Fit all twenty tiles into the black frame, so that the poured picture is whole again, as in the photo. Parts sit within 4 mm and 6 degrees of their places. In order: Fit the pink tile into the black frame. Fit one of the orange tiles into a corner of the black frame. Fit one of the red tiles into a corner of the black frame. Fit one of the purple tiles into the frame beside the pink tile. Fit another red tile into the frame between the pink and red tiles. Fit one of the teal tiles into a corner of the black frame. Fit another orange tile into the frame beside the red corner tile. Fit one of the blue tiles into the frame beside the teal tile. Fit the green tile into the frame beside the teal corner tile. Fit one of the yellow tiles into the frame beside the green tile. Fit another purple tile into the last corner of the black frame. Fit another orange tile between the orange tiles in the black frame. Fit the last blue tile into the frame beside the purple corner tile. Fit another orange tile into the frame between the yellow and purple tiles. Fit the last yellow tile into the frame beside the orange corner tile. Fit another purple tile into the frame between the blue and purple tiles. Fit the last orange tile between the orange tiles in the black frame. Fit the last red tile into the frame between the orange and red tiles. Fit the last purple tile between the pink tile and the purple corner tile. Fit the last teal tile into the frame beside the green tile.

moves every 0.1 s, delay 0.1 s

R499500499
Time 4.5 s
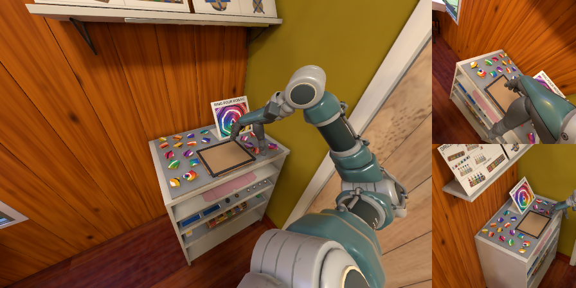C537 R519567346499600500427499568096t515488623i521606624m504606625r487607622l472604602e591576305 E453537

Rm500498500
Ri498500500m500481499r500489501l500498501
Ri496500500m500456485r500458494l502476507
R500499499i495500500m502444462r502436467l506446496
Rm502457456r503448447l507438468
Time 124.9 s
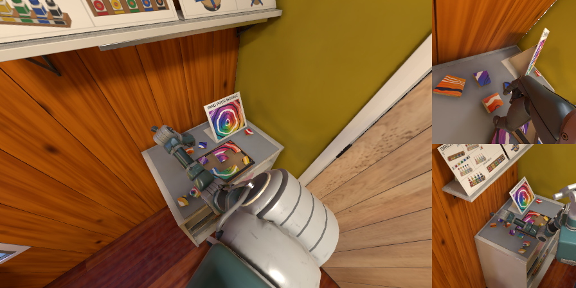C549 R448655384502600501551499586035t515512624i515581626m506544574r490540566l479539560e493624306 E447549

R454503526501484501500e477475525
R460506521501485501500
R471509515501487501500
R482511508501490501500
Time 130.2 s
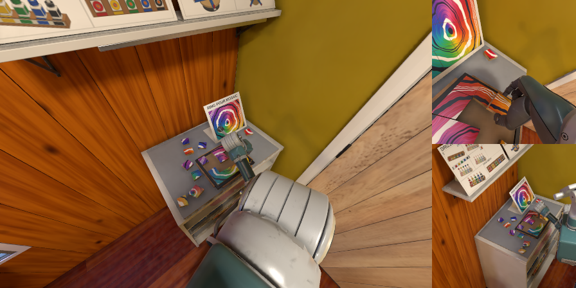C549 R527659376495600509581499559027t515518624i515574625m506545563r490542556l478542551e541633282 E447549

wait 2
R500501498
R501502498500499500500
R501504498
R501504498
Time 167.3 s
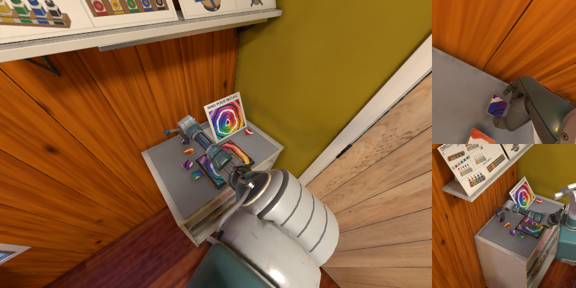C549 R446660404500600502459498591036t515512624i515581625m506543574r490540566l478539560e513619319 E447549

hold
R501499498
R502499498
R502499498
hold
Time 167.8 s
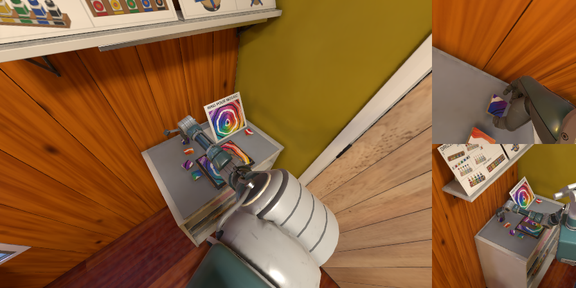C549 R447660404500600502459498591036t515512624i515581625m506543574r490540566l478539560e513619319 E447549

hold
R501506499
R501512499
R501514498
R500509498
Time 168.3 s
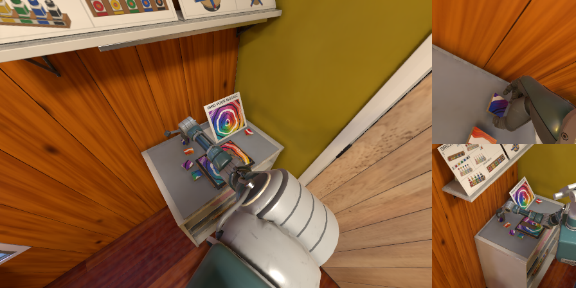C549 R447664404500600502459498591036t515512624i515581625m506543574r490540566l478539560e513620318 E447549

hold
R500501498
hold
hold
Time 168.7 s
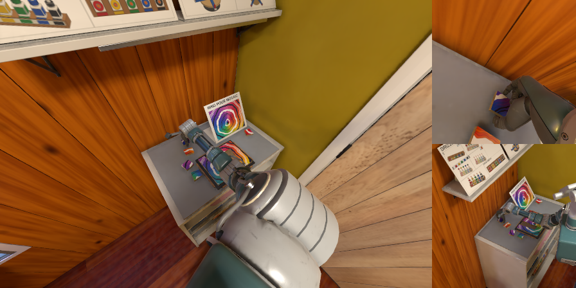C549 R447666404500600502459498591036t515512624i515581625m506543574r490540566l478539560e513620318 E447549

Rt500503500i500497500
Rt500505500i500495500
hold
Rt500504500i500495500
Rt500504500i500495500
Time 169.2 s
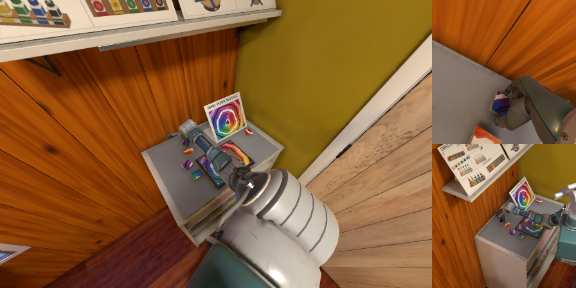C549 R447666404500600502459498591029t515516624i515577626m506543574r490540566l478539560e513620318 E447549

Rt500499500i500499500
Rt500503499i500496499
Rt501508499i501492499m500500497r500500497l501501498
R500498499t501509499
R501493498t501510499i501492499m500500497r500500497l501501497
R502486497t500510499i500491499m500500497r500500497l501500497
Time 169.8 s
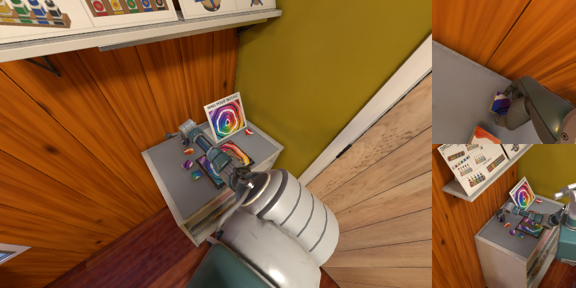C549 R447666404500600502459498591027t515517624i515575625m506543571r490540564l479540558e513620318 E447549

R505480495500499501500t500509499m500500497r500500497
R509477492500497501500m500500497r500500497l500500498
R520479483500496501500m500500497r500500497l500500498
R531484473499495502500
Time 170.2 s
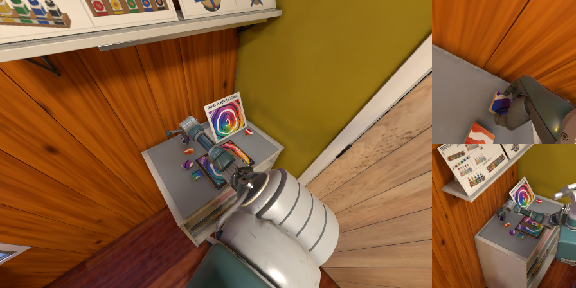C549 R450658401499600502456498590027t515517624i514575626m506543568r490540560l479540555e520621317 E447549

R541491465499494502500m500500497r500501497l500501498
R545497461499493502500
R546500460499493502500
R546500460498493502500m500501498r499501499l500501498
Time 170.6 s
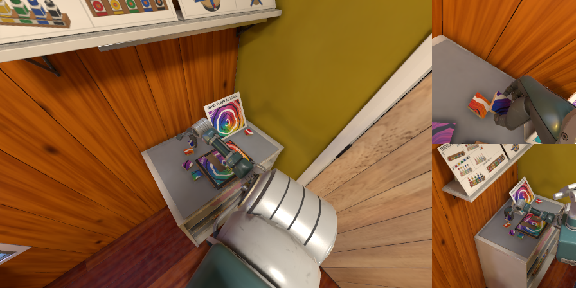C549 R466655388496600501449497586027t515517624i514575626m506543565r490541557l479541552e541623307 E447549

R546500460498494502500e550497465
R545501460498494502500
R541504464499494502500t500509499m500501499r500501499
R534506471499494502500
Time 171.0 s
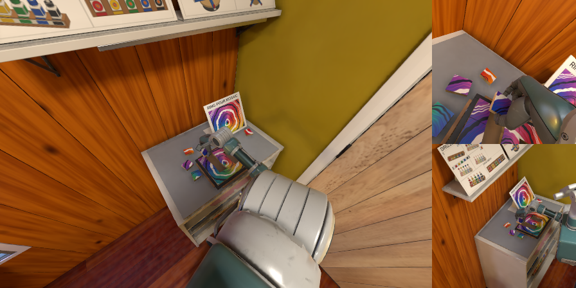C549 R484655372493600499441497581027t515517624i514575626m506544563r490542557l478541551e561621292 E447549

R523509480499495501500
R513510488499497501500
R505508495
R502503498
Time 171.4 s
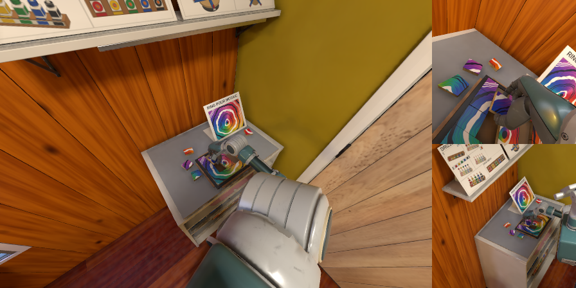C549 R492658365490600498437496577028t515517624i514575626m506545562r490542556l478541551e567619286 E447549

R500500499
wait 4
R499500499
hold
hold
hold
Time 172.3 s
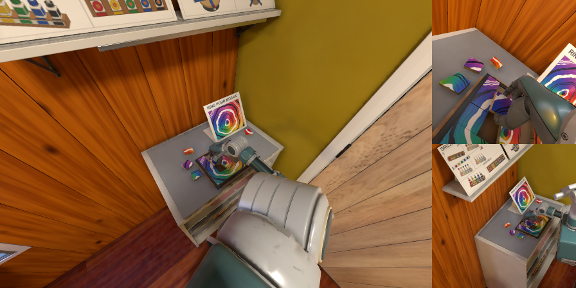C549 R492659365491600497437496578028t515517624i514575626m506545562r490542556l478541551e567619286 E447549

R500500499500499500500
R500501499499498500500
R500502499
R499503499
R500503500
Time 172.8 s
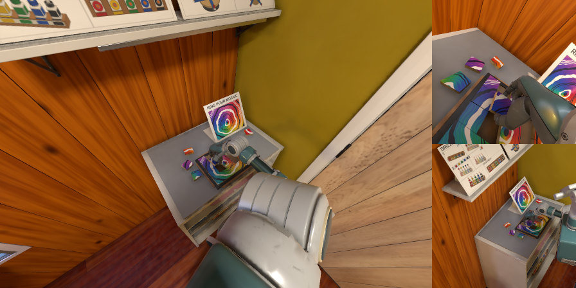C549 R492660365491599496436497576028t515517624i514575626m506545562r490542556l478541551e567618287 E447549

R502501501
R503500501
R502500500t499509499i502491499r500501500
hold
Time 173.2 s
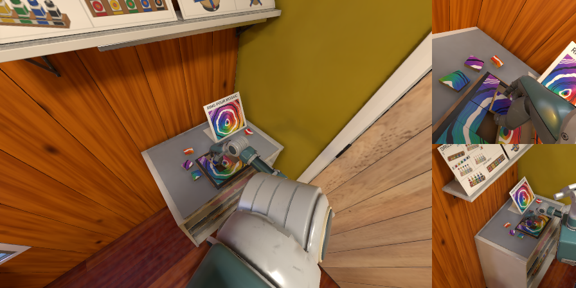C549 R493661365491599496436497576028t515517624i515575626m506545562r490542556l478541551e567618287 E447549

R500501499
R499502499501500499500
R498503498502500496500
R498502498503500495500
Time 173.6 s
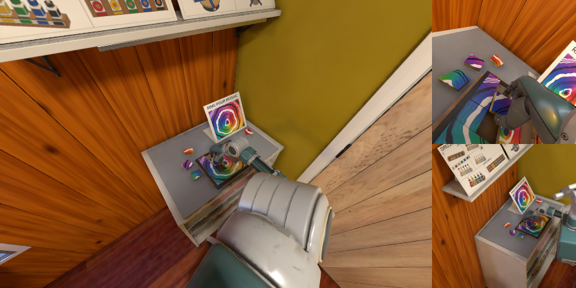C549 R493661366493600497436497576028t514517624i516575626m506545562r490543556l478541551e567619286 E447549

R498502498503500494500
R498502498503500495500
R499503499t502509499
R499504499
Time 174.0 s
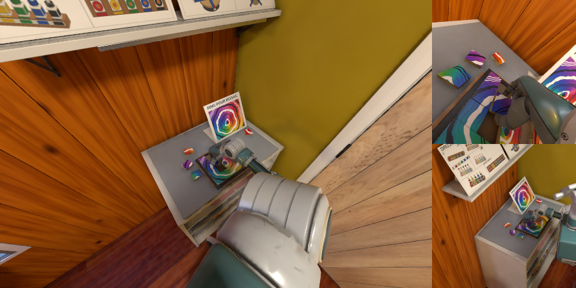C549 R493663365499600501435499576028t514517624i516575626m506545562r490543556l478541551e566619287 E447549

R500504499
R499503499
hold
hold
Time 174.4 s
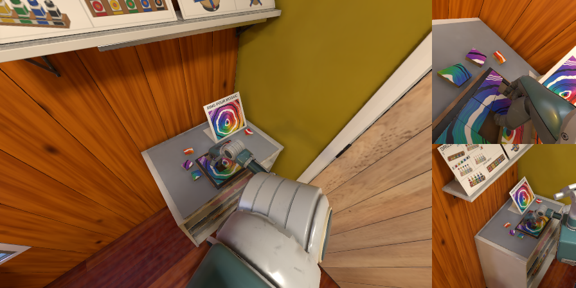C549 R493664365499600501435499576028t515517624i515575626m506545562r490543556l478541551e566620286 E447549

hold
Rt500505499i500495499
Rt499500500i500499500
Rt500499500i500501500
Rt500498500i500502500
Rt500498500i500502500
Rt500497500i500503500
Ri500504500m500499502r500499501l500499501
Rt501499500m500499506r500500503l501497503
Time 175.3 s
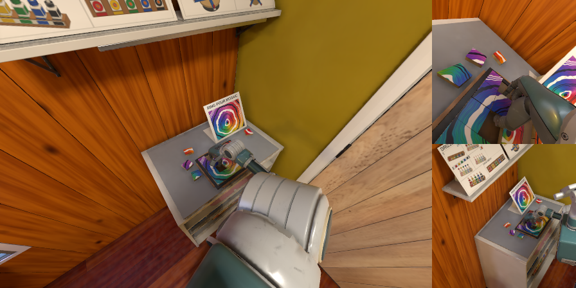C549 R493664365499600501435499576034t514513624i515579626m506545563r490543556l478541551e566620286 E447549

Rr500499504l500499504
Rm500500506r500497504l500499503
Rm500500506r500498506l500501504
R500499499l501499504
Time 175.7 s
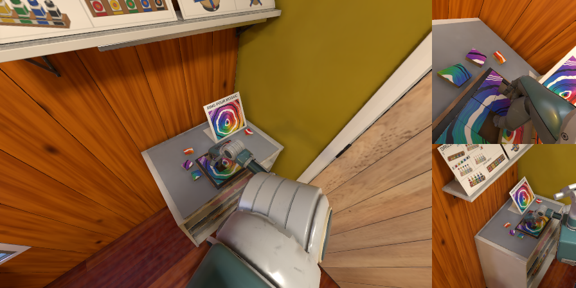C549 R493664365499600501435499576035t515513624i515581626m506544570r490540562l478540555e566620286 E447549

R500496499m500500504
R500490499r500500502l501499502
R500485499l500500502
R500483499r500500501
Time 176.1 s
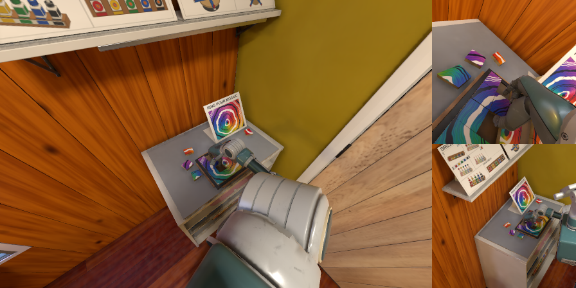C549 R493661365499600501435499576035t515513624i515581626m506544574r490540565l479539559e566619287 E447549

R500486499
hold
hold
hold
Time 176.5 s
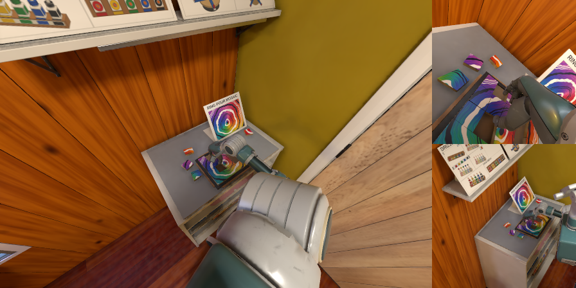C549 R493657365499600501435499576035t515513624i515581626m506544574r490540566l479539560e567618288 E447549

Ri500501500
R499499499t500494501i500507501
Rt500485501i500516500
Rt500479499i500520498
Rt500481498i500518497
hold
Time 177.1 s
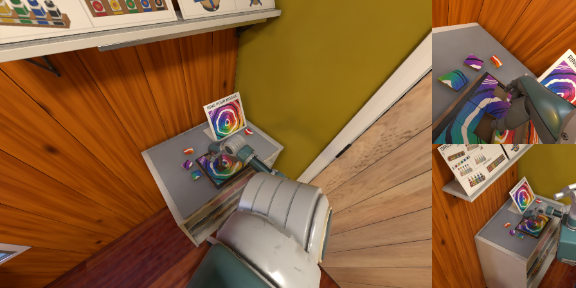C549 R493657365499600501435499576060t515496625i515598625m506544574r490540566l479539560e567618288 E447549

hold
hold
hold
R492496502500502500500t500509501i500495502
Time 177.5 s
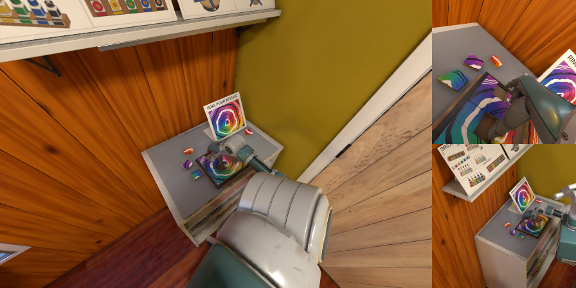C549 R493657365499600501435499576072t515488623i515606624m506544574r490540566l479539560e567618288 E447549

R483492507500505500500t500515501i500489502
R471492513500507500500t500515499i500489502
R462496518500509500500t500512494i500488499
R455498522500510500500t500511487i500490493
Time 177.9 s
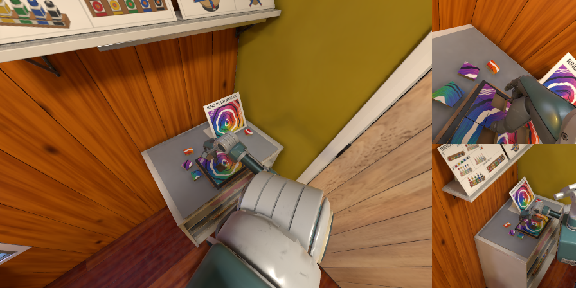C549 R483655371499600501443499582049t515505623i515593626m506544574r490540566l479539560e557622295 E447549

R452500523501510500500t501510485i500489488
R451501523501510500500t500504491i500490484
R452504522501510500500t500503494i500497492
R459510519501509500500t499500499i500499497
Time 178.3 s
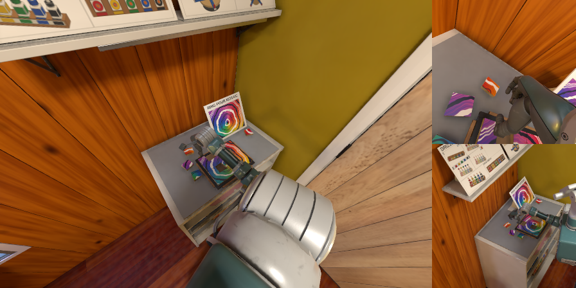C549 R463656380500600501455499589033t516514609i515579610m506544574r490540566l479539560e535627304 E447549

R469515514501508500500t500504498i500499502m500500499r500500499l500500499
R482517507501507500500t500500499i500498497m500499500r500500501l501500500
R492515502501505501500t500502500i500498499m500500499r500500499l500500499
R499509499t501504500i501496499m500500497r500500497l500501498
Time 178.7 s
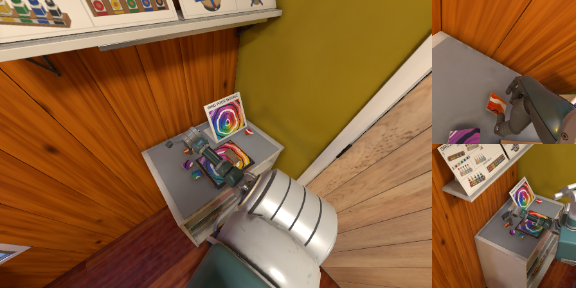C549 R454663385500600501464499593030t515516607i516578609m506543574r490540566l479539559e524628305 E447549

R501503499501501500500t500499500i500501499m500500501r499500500l500500501
Rm500500501r500500501l500500501
hold
R500500499
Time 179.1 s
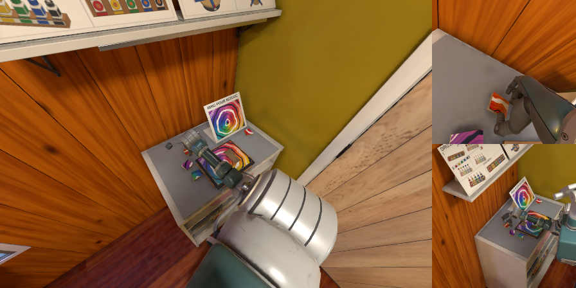C549 R454664385500600502465498594031t516515607i516579608m506544574r490540566l478539560e524628305 E447549

R500505499
R500510499
R500512499
R501509499
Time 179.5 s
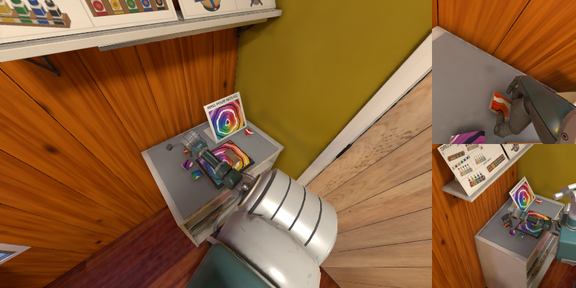C549 R454667385500600502465498594032t516515607i516579608m506544574r490540566l478539560e524629304 E447549

R501505498
hold
hold
hold
hold
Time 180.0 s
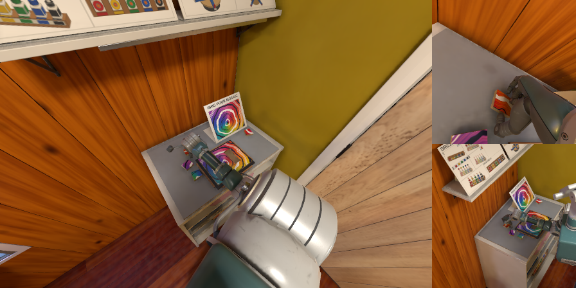C549 R454669385500600502465498594032t516515607i516579608m506544574r490540566l478539560e524629304 E447549

hold
R500498499
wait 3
Rt501505499i501495499
hold
hold
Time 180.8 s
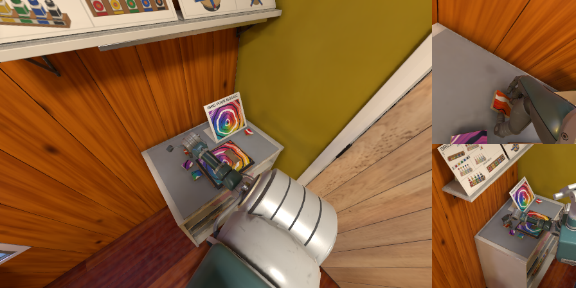C549 R454668385500600502465498594029t516517607i516577608m506544574r490540566l478539560e524629304 E447549

Rt501504500i501495500
Ri500495500
Rt500503500i500495500
Rt500499500i500499500
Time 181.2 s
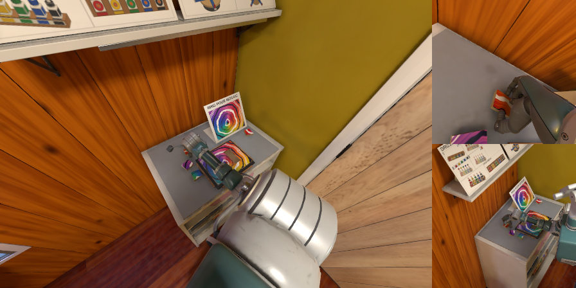C549 R454668385500600502465498594022t517521607i517572608m506544574r490540566l478539560e524629304 E447549

Rt500501499i501497499m500500498r500500499l501500499
R501496498t500502499m500500497r500500497l501500497
R501490497t500505499i501495499m500500497
R502483497500504500500m500500497r500500497
R504477498501509500500t500505498i501494498m500500497r500500497l500500497
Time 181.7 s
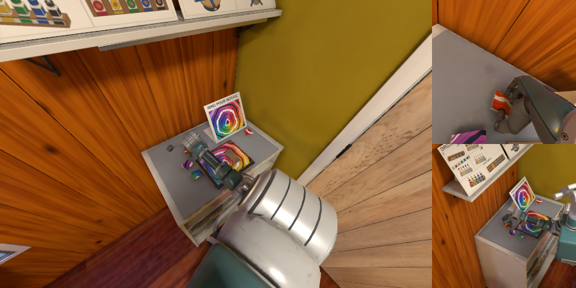C549 R454666385500600502465498594022t517520607i517572608m506544571r490540563l479539557e524629304 E447549

R512474496501515501500m500500497
R526475493502521501500m500500497r500500497
R541481489502525500500i500494498m500500497r500500497l501501498
R552490487502526499500
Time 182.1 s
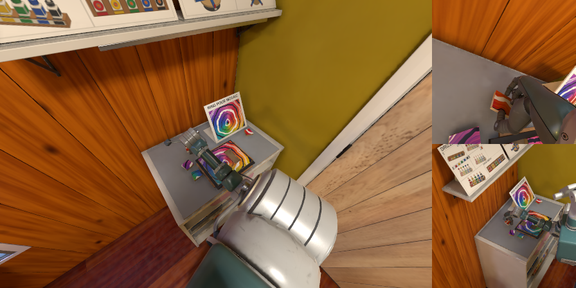C549 R462656383499600504489496599022t517521607i517572608m506544567r490540560l479539554e525631299 E447549

R557497486502526499500m500500497r500501498l500501498
R558500486502527499500
R558500486502527499500
R558500486501527499500m500501498r499501499l500501499
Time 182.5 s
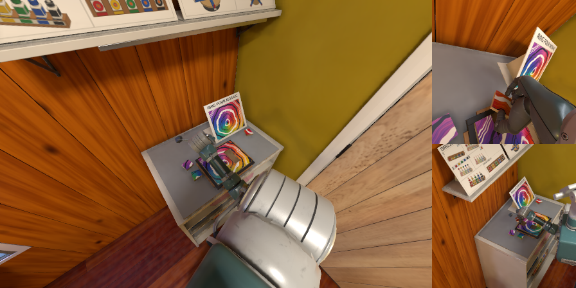C549 R482655379501600507521493597022t517521607i517572608m506544564r491541558l479540552e529633291 E447549

R558501487501527499500e511502482
R558502487501527498500e511501484
R554505487502526498500r500501499l500501499e507502486
R545509488501525498500e501502488
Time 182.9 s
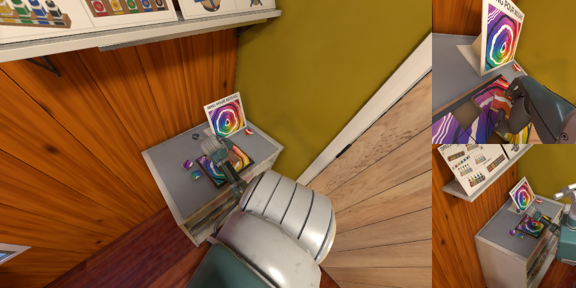C549 R508655373505600508560491580023t517521607i517572608m506545563r490542557l478541552e534635281 E447549

R532513491501521498500
R519515495501516498500
R508512498500511498500
R502506499
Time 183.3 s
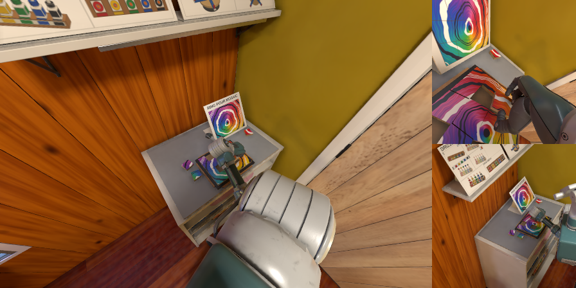C549 R520661371509599507579488560023t517521607i517572608m506545563r490542556l478542551e532636279 E447549

hold
hold
hold
R500499499502499501500
